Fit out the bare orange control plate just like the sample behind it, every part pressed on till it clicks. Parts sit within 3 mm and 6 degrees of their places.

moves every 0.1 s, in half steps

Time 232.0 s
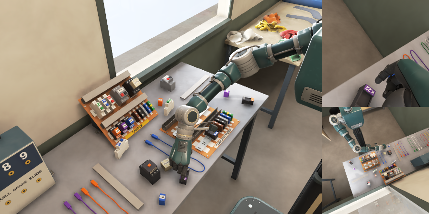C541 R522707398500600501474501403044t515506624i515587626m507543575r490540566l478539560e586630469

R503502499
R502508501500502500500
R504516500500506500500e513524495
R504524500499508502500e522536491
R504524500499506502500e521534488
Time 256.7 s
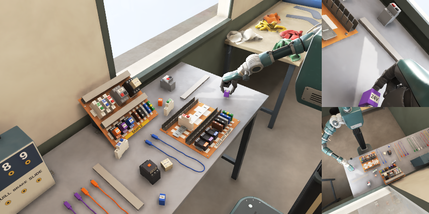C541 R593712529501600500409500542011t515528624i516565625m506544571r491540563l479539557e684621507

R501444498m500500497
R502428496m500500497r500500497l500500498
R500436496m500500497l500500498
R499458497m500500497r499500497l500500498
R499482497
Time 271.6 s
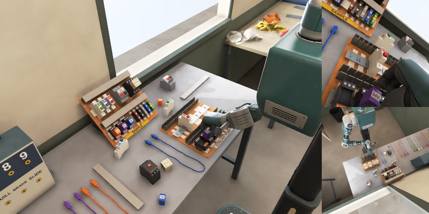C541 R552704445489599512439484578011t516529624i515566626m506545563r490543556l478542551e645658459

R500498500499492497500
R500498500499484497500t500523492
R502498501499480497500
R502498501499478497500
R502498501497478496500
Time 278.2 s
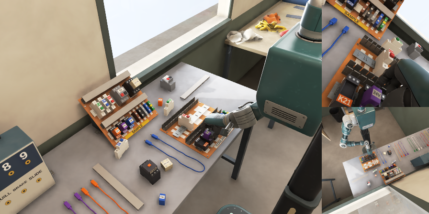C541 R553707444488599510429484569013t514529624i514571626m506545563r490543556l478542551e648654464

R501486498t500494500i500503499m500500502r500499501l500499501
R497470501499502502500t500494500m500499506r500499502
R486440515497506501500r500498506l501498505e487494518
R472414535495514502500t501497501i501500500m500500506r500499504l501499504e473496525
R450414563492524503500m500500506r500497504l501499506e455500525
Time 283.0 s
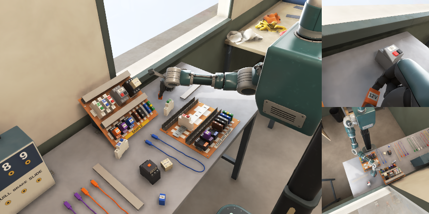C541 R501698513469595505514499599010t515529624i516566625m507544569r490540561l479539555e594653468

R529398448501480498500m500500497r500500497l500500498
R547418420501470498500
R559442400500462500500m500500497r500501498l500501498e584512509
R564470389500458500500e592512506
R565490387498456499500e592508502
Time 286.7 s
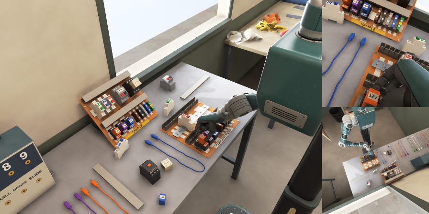C541 R546703438480595476425501566011t515529624i516566625m507545563r490543556l478542551e651653464

hold
hold
R502506496503498499500
R502512496504498502500
R504514497
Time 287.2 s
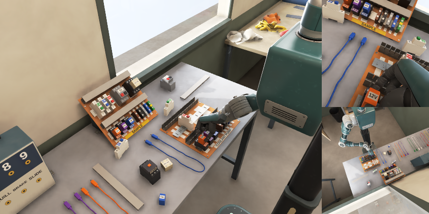C541 R546704438480595477424500566011t516529624i516566625m507545563r490543556l478542551e651653463

R505518498
R504522500
R505524498
R504522497
hold
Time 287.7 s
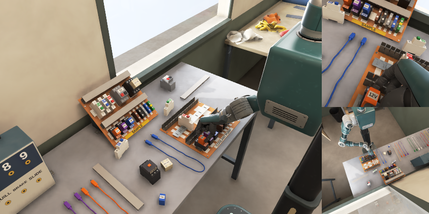C541 R546705438478595477424498565011t517530624i516566625m507545563r490543556l478542551e652653463

hold
hold
R504520497500502496500t502531487i505468486
R505524498500504496500t502534485i505466484
R505528498i506465484
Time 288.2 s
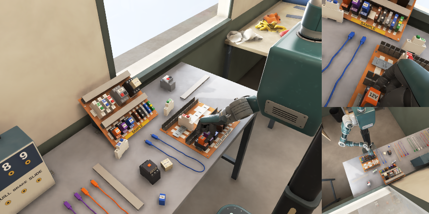C541 R546706438478595477425499566010t517530624i516566625m507545563r490543556l478542551e652653462

R505528498t503534485
R507530499500502496500
R507536499e501502498
R498500499500500500500e502498501
R497500501
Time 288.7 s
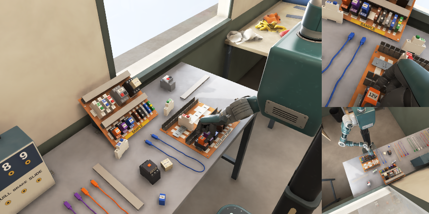C541 R546706438478595477425498566010t516530624i515566625m507545563r490543556l478542551e652653462

hold
R500504500
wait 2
Rt503534486i506468486
Rt501517495i503483495
R500502500t500499500i500499500
Ri500501500
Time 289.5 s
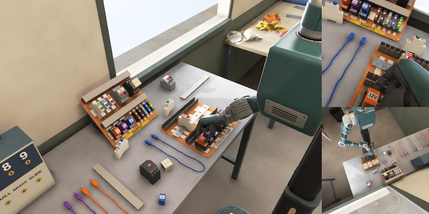C541 R546706438478595477425498567013t516527624i515567626m507545563r490543556l478542551e653653462

R498500499t500499500i500502500
Rt500499500i500502500
R499496497t500498500i500503500
R496486494501496498500t499493500i500505500m500499505r500499502l500499501
R491472487503490499500t499494500i500503500m500499506r500498506l501498505
R480452473504476497500t499496500m500500506r500498504l500498504
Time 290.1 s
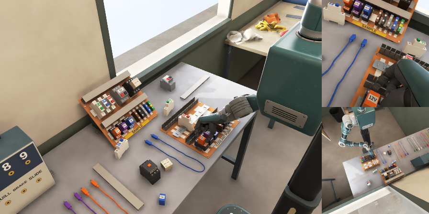C541 R545703437479595477423498564021t516521624i515572625m507544567r490542558l478541552e651653463

R470440457507462494500t499500500m500500506r500498507l500498506
R461456448510452494500m500500505l500499504
R457480442510446494500t500501500r500499505l501500504
R456494439512444494500m500500502l501500502
R456498439513444495500e412500527
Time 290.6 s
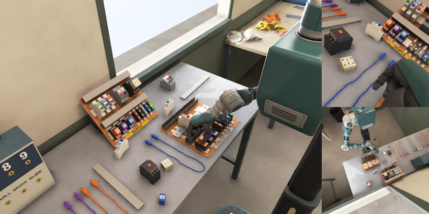C541 R536694424493598479404499527021t515521624i515572625m507544573r490540566l479539559e634655470

R457500437512444497500
R459500438512444499500
R459500438511446501500
R459498438513446502500
R459498438512444503500
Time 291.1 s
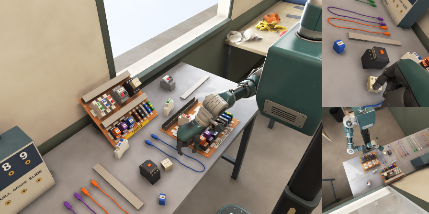C541 R525694409502599490403500477021t515521624i515572625m507543574r490540566l479539559e610654473

R460500439512444503500
R460500439511446505500
R461500437510446507500
R461500437510444507500
R461500437509444509500
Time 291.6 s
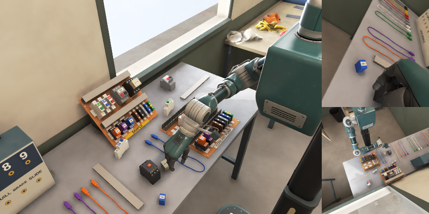C541 R514695394500600501426501433021t515521624i515572625m507543574r490540566l479539559e587648471

R460498439508446511500
R462502440508446511500
R464510441506446512500
R463522443504446511500e441482452
R469540450504452511500e463504443
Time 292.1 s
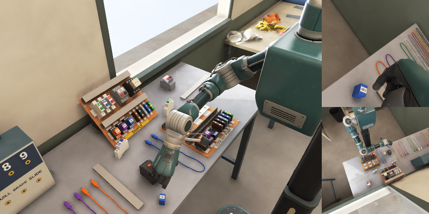C541 R504697379489599505467501406021t515521624i515572625m507543574r490540566l479539559e567640462

R475552459502462510500e483520439
R488544474501476507500e498524453
R495526487500488504500e506518469
R500512496e504510486
R501504498500498500500e502504496
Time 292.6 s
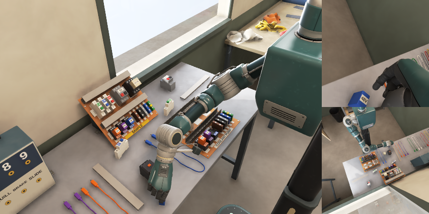C541 R500706373484599503486501401021t515521624i515572625m507543574r490540566l479539559e566644451

hold
hold
R501502498
R502508501501504503500
R504516500499506502500
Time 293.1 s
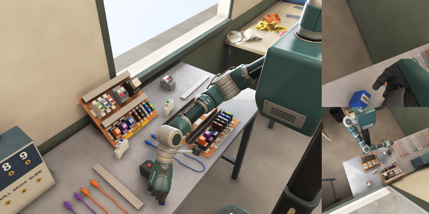C541 R500707373483599503485501401021t515521624i515572625m507543574r490540566l479539559e566645451

R504524500499508502500
R503526499500506500500
R503522499502504501500
R503514499
R501506498
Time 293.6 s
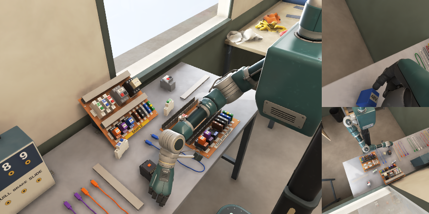C541 R500712373483598504482501402021t515521624i515572625m507543574r490540566l479539559e568647450

hold
R501500498
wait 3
Rt500503500i500497500
Rt500505500i500495500
R501502498t500505500i500495500
Rt500504500i500495500
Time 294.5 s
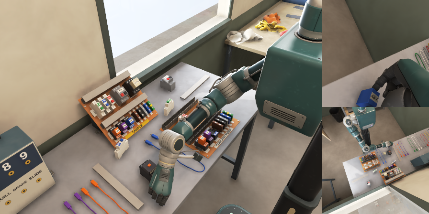C541 R500713373483598504482501402015t515525624i515568626m507543574r490540566l479539559e568647449

Rt500504500i500494500
Rt500501500i500498500
Rt500509498i501491497m500500499r500501499l500500499
R502498501500502500500t502518495i503483494m500500497r500500497l500500497
R506488505500506500500t502523492i503478492
R514472513500512500500m500500497r500500497
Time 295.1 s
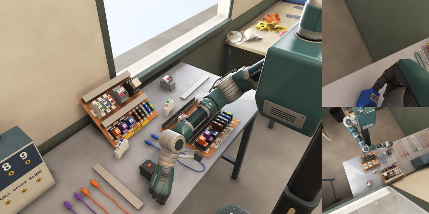C541 R500712373483598504480501402011t515528624i515565625m507544571r490540564l479539557e569648450

R526444534500526500500t502523492i503478492m500500497r500500497l501501497
R542422556500540500500t502522493m500500497
R554408572500554500500m500500497r500500497
R562412578500562500500m500500497r500500497l500500498
R564434584500566500500
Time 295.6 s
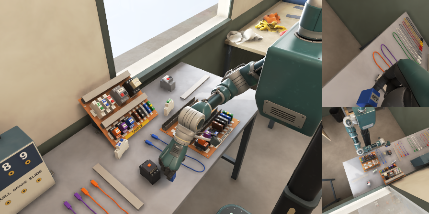C541 R511693388485598510445500417011t515528624i515565625m507544567r491540560l479540554e584650465

R564460584501566498500m500500497r499501497l500500498
R562484583501564498500
R563496581501564498500
R563502581503566499500m500501498r500501499l500501499
R562504583503566499500
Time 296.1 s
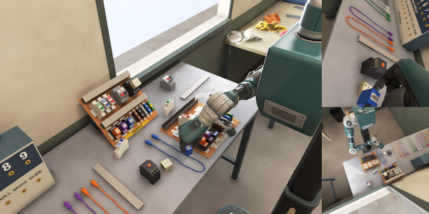C541 R528687411493599516408500462011t515528624i515565625m507544564r490541557l479540552e610656470

R562504583501564498500
R562504583502564496500r500502499l500501499
R562504583502566496500
R562504583504566497500e571492496
R564504584503564499500e566486500
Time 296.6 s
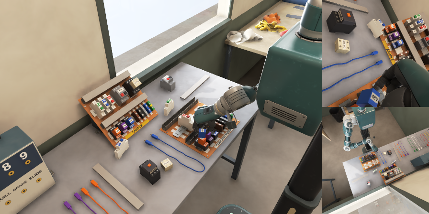C541 R544687433504599517402501519012t515528624i515565625m507545563r490543556l478542550e632656469

R562510583501562498500
R557530576501558498500
R550550563502550496500
R535564543502536496500
R521564526501522498500
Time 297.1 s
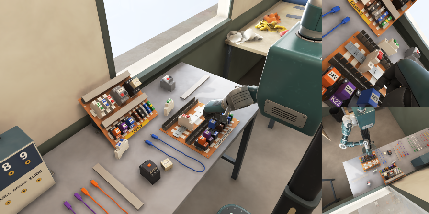C541 R558696451512598513421502562012t515528624i515565625m507545563r490543556l478542550e646653467

R509548509503510499500e511498496
R504526502
R501508498500500500500
R501502498
R499500497500500500500
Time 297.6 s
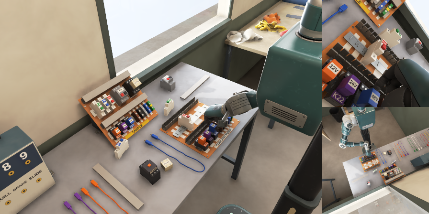C541 R559702453513598513424501565012t515528624i515565625m507545563r490543556l478542550e647653466

R499500497
hold
R498502499499502502500
R497506501501504503500
R498506499501504503500
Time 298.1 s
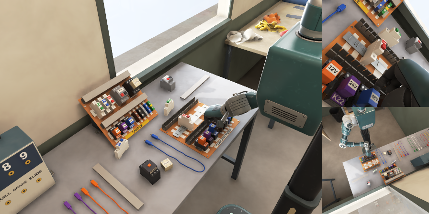C541 R559703454512598513425500567012t515528624i515565625m507545563r490543556l478542550e647653466

R497504496
R499504497
R499506497
hold
hold
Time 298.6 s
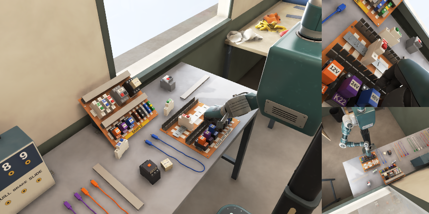C541 R559704453511599513426500567012t515528624i515565625m507545563r490543556l478542550e647654465

hold
R500500500
R500496500
hold
R499500502501500503500
hold
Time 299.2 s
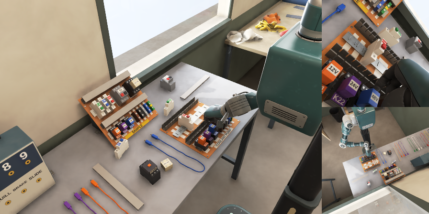C541 R559704453511599513426500567012t515528624i515565625m507545563r490543556l478542550e648653465

R499502502
R497506501
R497508501
hold
hold
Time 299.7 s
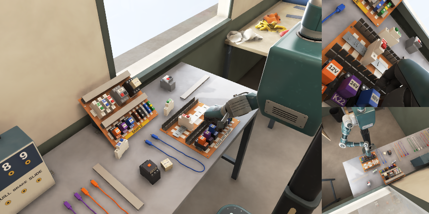C541 R559704454510599513426499567012t515527624i515564625m507545563r490543556l478542550e648653465

R497502501
R497498501
R497498501503500499500
R496498500506502496500
hold
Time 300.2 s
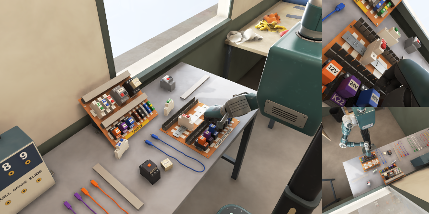C541 R559704454512598515426499567012t515527624i515564625m507545563r490543556l478542550e647654465

R495502502
R496506503
R496508503
Rt502524492i503481493
hold
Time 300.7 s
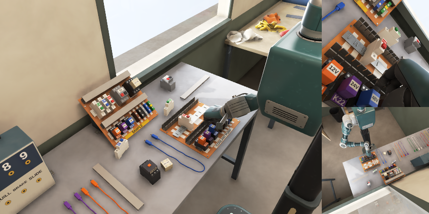C541 R559704454512598515426499568012t514526624i515563625m507545563r490543556l478542550e647654464

hold
R497500501
R497496501
R496496503504504500500
R496498503504506500500
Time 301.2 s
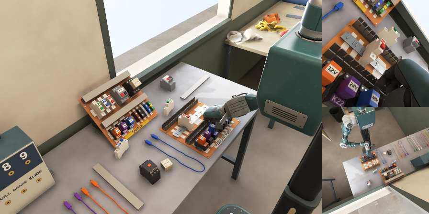C541 R559704454513598516427499569012t513526624i515563625m507545563r490543556l478542550e646655464

R496500503
R496502503502502501500
R496504503t504524493
R496506503
hold
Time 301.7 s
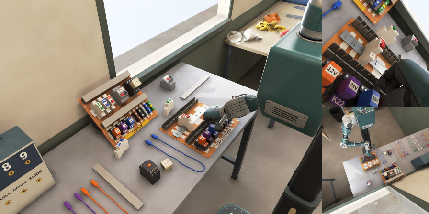C541 R559704454513598516428498570012t513526624i515563625m507545563r490543556l478542550e646655463

R496506503
hold
hold
R495496502
R495494502t504525492i503482494
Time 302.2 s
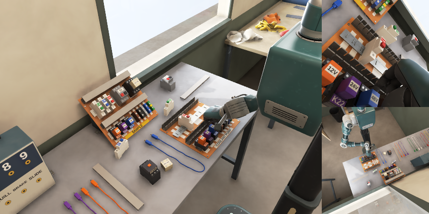C541 R559704454514598516428499570012t514526624i515563625m507545563r490543556l478542550e646655463

R495492502497500505500
R495492502496500509500
R495496502496500509500
R495500502
R495502502
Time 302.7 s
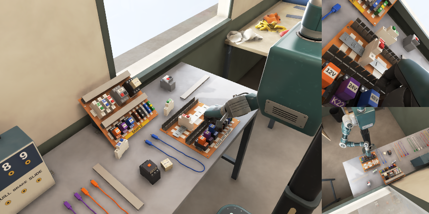C541 R559704454510599513428498570012t514527624i515564625m507545563r490543556l478542550e648654464

R495504502502500501500
R495504502
hold
hold
R496506503501498507500
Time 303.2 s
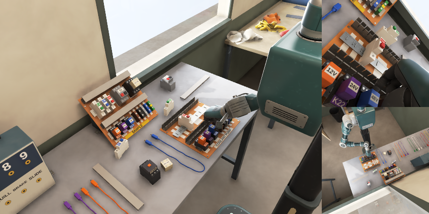C541 R559705454509599513428498570012t514526624i515563625m507545563r490543556l478542550e648654464

R498510504501498512500
R498514504
R497518505500500504500
R497520505
R501522507t503523493i504479492
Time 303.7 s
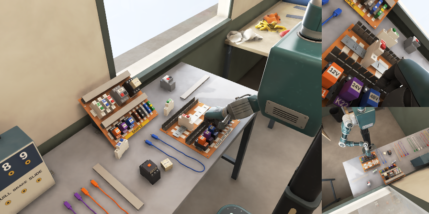C541 R558706453504599512428494569012t514526624i515563625m507545563r490543556l478542550e650653464

R501522507e501496507
Re501496507
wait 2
R502520505t503534487i504472487l500500501
R502524505501502498500t504537485i505469485
R502528505501504498500
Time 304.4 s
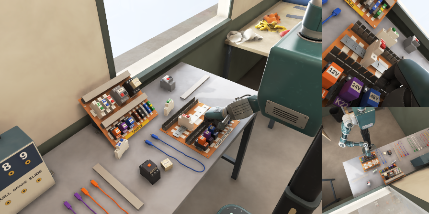C541 R558706453503599512428494570012t514526624i516562624m507545563r490543556l478542551e650653465

R504532506
R504536506
R496502503500500500500l501500500
hold
hold
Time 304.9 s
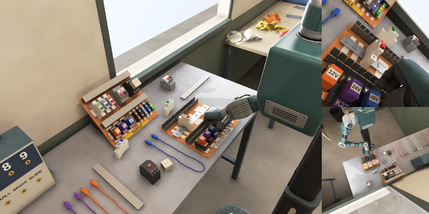C541 R558706453503599512429494570012t514525624i516561624m507545563r490543556l478542551e650653464

hold
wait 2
R497504501
R497498501t505534487i505473488
R497490501t504532489i504475490
R497484501t504530490i504477490
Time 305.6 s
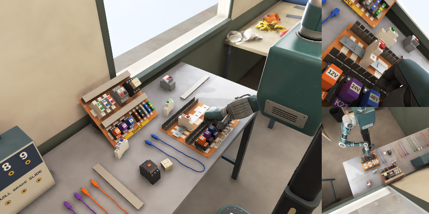C541 R558705454504599512429494570012t514526624i518562625m507545563r490543556l478542551e650653464

R497480501t504528491i502477490
R496482500t503527491i500477490
Rt504526492i503478491
R499500497t504525492i501478491
Rt505524493
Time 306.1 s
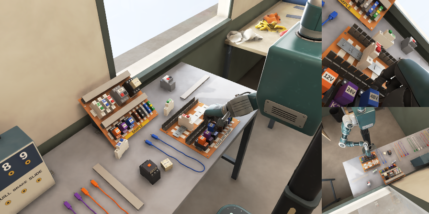C541 R558702454503599512429494570012t513527624i518563625m507545563r490543556l478542551e650653464

hold
Ri502479492
R504502497493502506500
R509506500483504516500t503524492
R511508501482504518500
